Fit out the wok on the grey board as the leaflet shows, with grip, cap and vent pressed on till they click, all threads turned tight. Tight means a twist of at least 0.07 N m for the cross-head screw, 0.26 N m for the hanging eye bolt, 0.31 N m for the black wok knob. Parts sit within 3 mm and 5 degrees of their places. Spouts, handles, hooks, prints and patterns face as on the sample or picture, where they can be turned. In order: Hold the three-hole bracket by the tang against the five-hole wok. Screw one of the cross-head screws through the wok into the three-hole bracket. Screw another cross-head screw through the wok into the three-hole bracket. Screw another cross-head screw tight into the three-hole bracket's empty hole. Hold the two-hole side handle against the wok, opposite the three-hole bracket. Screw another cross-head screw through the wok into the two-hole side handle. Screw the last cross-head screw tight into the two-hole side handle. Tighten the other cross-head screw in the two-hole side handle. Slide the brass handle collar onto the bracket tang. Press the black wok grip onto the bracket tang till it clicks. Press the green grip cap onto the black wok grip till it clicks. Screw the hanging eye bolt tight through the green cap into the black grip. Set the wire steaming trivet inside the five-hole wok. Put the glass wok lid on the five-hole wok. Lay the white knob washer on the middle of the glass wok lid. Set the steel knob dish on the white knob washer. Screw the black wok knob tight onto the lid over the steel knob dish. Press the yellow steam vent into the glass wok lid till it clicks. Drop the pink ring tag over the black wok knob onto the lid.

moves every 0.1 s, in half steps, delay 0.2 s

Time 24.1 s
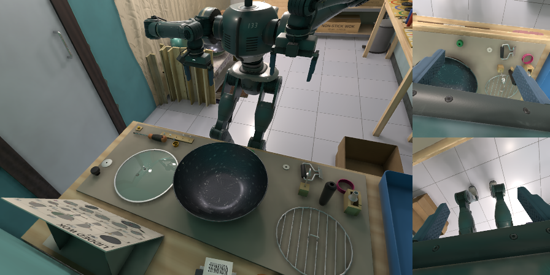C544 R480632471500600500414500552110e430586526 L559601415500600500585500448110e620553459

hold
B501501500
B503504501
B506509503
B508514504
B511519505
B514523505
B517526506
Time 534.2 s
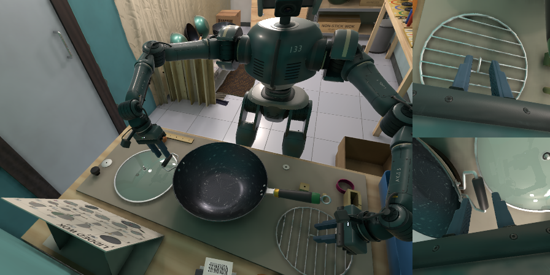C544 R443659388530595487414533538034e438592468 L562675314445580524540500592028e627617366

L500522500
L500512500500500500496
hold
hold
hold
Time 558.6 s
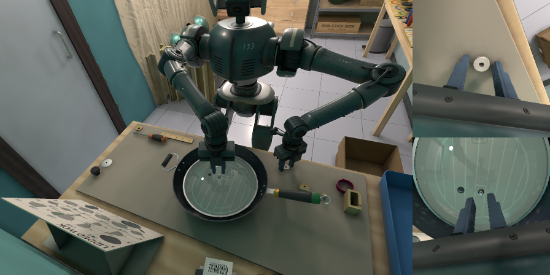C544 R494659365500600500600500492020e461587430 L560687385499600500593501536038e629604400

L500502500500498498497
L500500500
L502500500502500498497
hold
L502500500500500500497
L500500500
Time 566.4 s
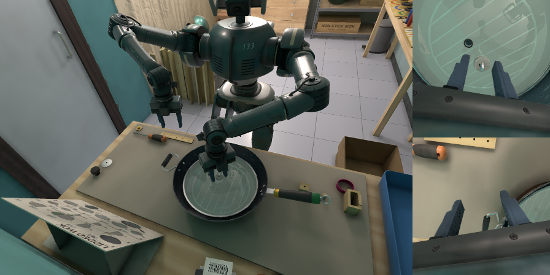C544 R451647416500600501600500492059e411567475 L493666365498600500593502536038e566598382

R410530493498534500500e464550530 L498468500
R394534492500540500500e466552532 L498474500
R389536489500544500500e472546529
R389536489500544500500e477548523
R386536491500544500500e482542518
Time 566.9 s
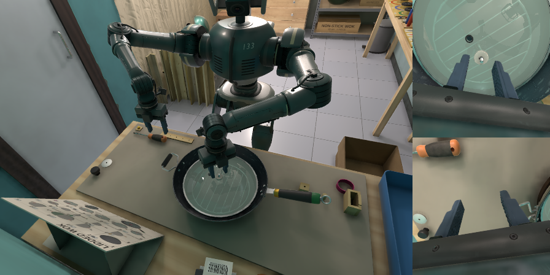C544 R432653415500600500595500468059e404577481 L493660365498600500593502536038e566595382

R384536490500544502500
R387536489500544502500
R389536489500544502500
R389536489498544500500
R389536489498544500500
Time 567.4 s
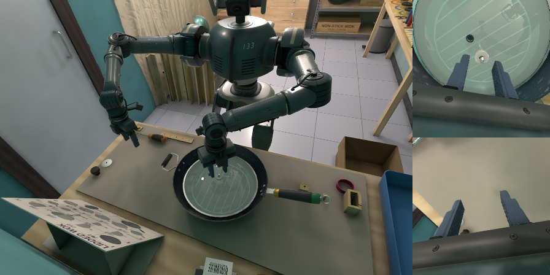C544 R402662412500600501574500433059e400587484 L493660365498600500593502536038e566594382

R387536489500544500500
R403542489500538502500
R428552492500528502500
R459554493498516502500
R485544494
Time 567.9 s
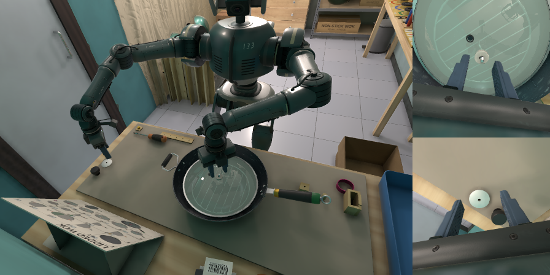C544 R373673410501600501542500409059e401596476 L493660365498600500593502536038e566594382

R498528498
hold
hold
hold
R500504500
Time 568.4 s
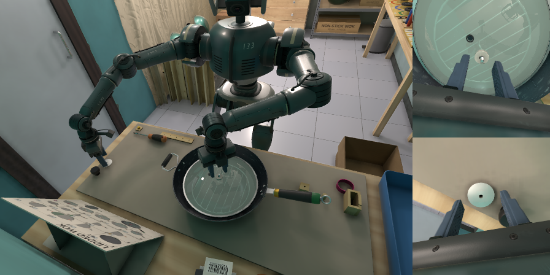C544 R367682409500600500536500407059e403603471 L493660365498600500593502536038e566594382

R498510500502500500500
R498516500
R498518500
R498520500
R500520500
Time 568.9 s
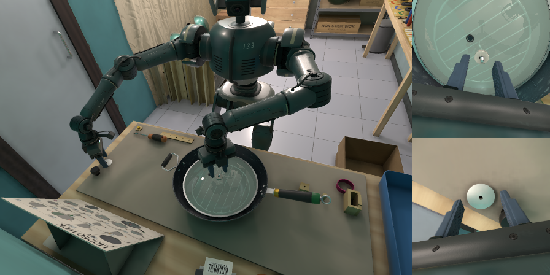C544 R367684409500600501536501407059e403605470 L493660365498600500593502536038e566594382

R500516500
R500512500
R500508500
hold
hold
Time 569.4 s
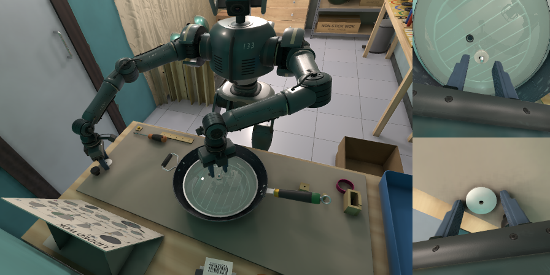C544 R367688409500600501536501407059e404607469 L493659365498600500593502536038e566594382

R500504500500500500497
R500500500
L500500500
R500500500500500500497
hold
R500500500500500500497
hold
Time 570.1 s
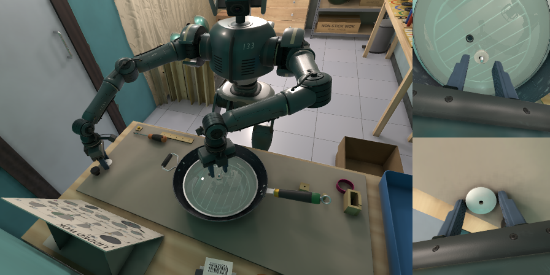C544 R367688409500600500536501407053e404607469 L493660365498600500593502536038e566595382

R500500500500500500497
hold
R500500500500500500497
hold
R500498500 L504500500
R500486500 L519496506
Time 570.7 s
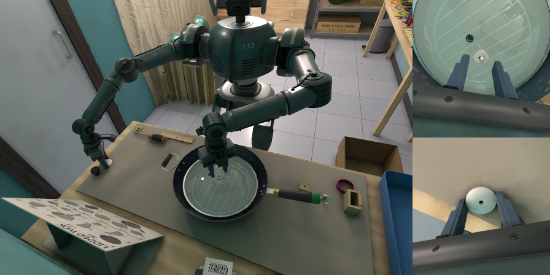C544 R367688409500600500536501407046e404607469 L493660365498600500593502536038e566594382

R504470498500498500500 L541490513
R517448496500494500500 L568486520
R531430492500488500500e491450521 L586484526500500498500
R548414486500482500500e493442521 L595480529
R561410481500478500500e498440516 L599480530
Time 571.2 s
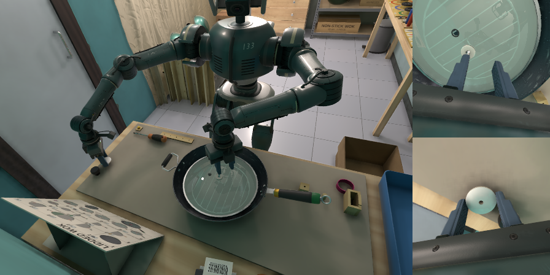C544 R368682409500600500538500407046e403603471 L501658367498600500593502536038e575593381

R575418477500476500500 L599478530
R590432474500474500500 L599480532502500498500e597488528
R600450470500474500500 L599480532e598490536
R607466466502474498500 L599480530
R611482465502474498500 L595480529
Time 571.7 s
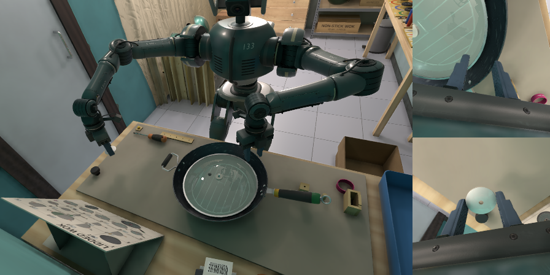C544 R386661403499600500555500417046e403589475 L527652375499600499593501536038e602590386

R611490465500474500500 L590480527
R611494465500476500500 L574484523
R611496465500476500500 L554488516
R611498465500476498500e536486452 L529494507
R611498467500476498500 L510498503
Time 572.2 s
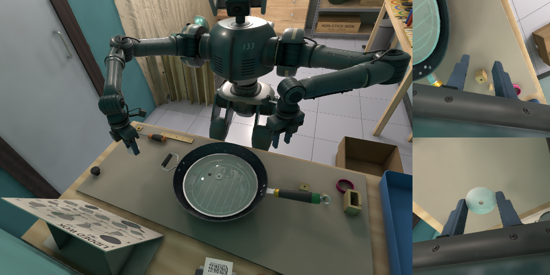C544 R415655394499600500573501432046e408584467 L551648382499600499593501536038e625591398

R611496465500478500500
R611498465500476500500
R611496465500476500500
R611496467500476500500
R613494465498476498500
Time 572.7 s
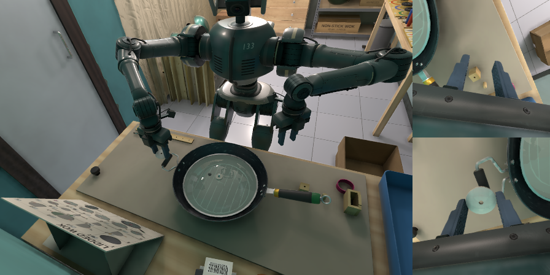C544 R445655385499600501587501450046e419582453 L555647384500600500593500536038e628592401

R611496465498476498500
R611496465500476500500
R611496467500476500500
R609496466500478500500
R598498469500480500500
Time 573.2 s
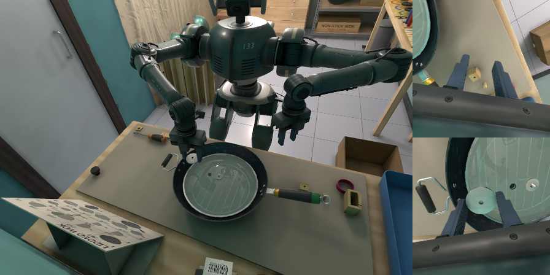C544 R475653375499600500596501471046e437583439 L555647384500600500593500536038e628592401

R563514481500486500500
R523526493
R500520498
L500500500
hold
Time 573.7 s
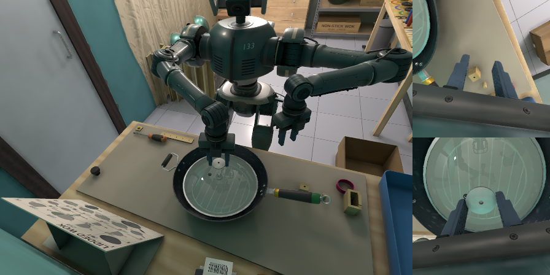C544 R495656369499600501599501485046e454588431 L555647383500600500593500536038e628592401

hold
R499502494
R497506488498500498500
R498510484
R498510484
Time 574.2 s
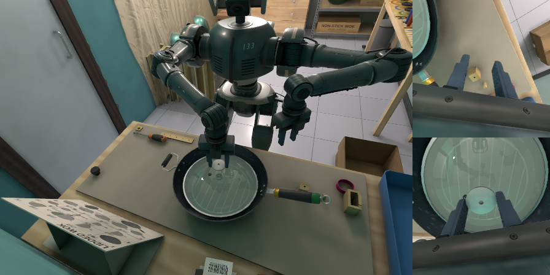C544 R494657369499600500599501485046e454588431 L555647384500600500593500536038e628592401

R500512486
R500512486
R499512490498500500500
R500512496
R500512500
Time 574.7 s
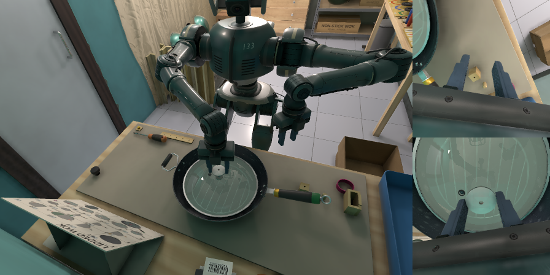C544 R494659365500600500599500485046e457592429 L555647383500600500593500536038e628592401

R500512500
R500512500
R500510500
R500508500
R500506500
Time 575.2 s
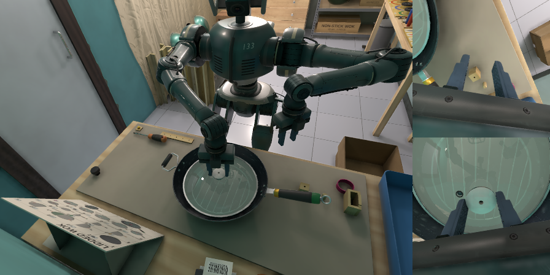C544 R494663364500600499599500485046e457594429 L555647383500600500593500536038e628592401

R500504500
hold
hold
R500502500
R500504500502500500500
R500506500
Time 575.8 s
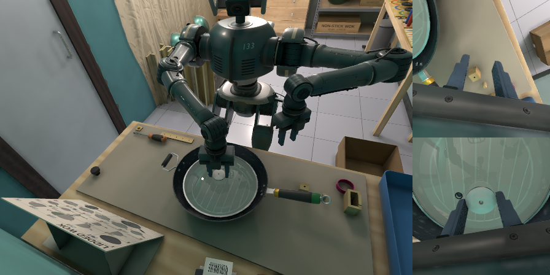C544 R494664364500600499599499485046e457594429 L555647383500600500593500536038e628592401

R502508500
R502506500
R500504500
hold
hold
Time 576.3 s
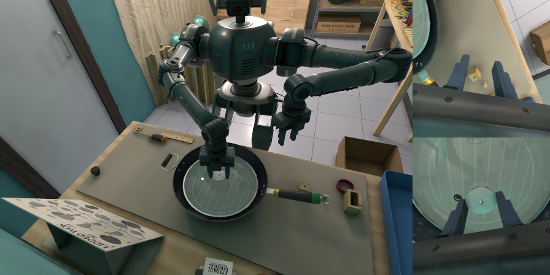C544 R494666364500600500599500485046e458596429 L555647383500600500593500536038e628592401

R500500500
hold
R500500500500500500513
hold
hold
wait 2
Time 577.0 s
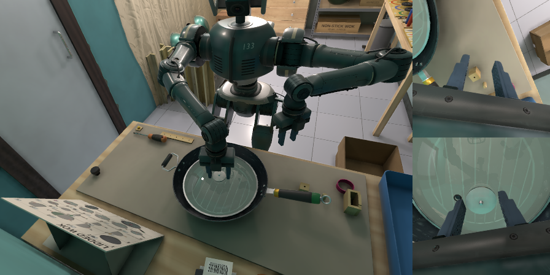C544 R494666364500600500599500485058e458596429 L555647383500600500593500536038e628592401

hold
R500498500
R500486500
R494474501
R471464509500502500500e473466511
R442464515498504502500
R411472520496506502500
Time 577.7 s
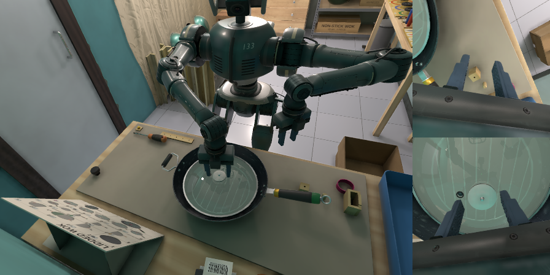C544 R493662365500600500599500485059e458594429 L555647383500600500593500536038e628592401

R393484524498506502500
R384490527498506502500
R384496529496506502500
R384498529496506502500
R384500527498506502500
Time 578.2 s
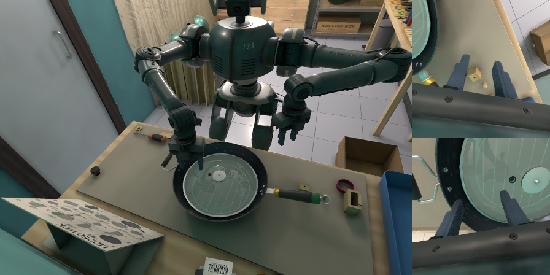C544 R467657371499600497598501480059e438586437 L555647383500600500593500536038e628592401

R384500527498506502500
R384500527496506502500
R384498527496506502500
R384498527496508502500
R384500529496508502500e460500548
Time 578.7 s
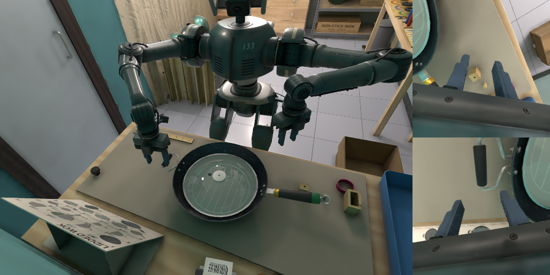C544 R436657378497600493597501474059e419585451 L555647384500600500593500536038e628592401

R384502529496506502500
R386500527496506502500
R386502527498506502500
R384502527496506502500
R384504527496506502500
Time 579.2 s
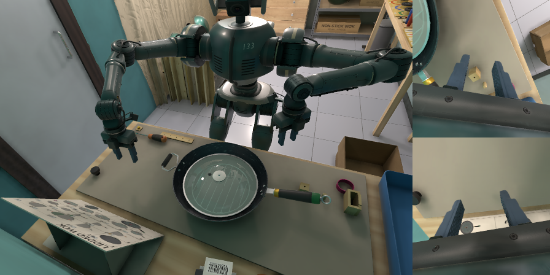C544 R405657385496599490595501468059e409587464 L555647384500600500593500536038e628592401

R384510527496508502500
R388520527496508502500
R392534526496506502500
R401548523496506502500
R426562515496504502500
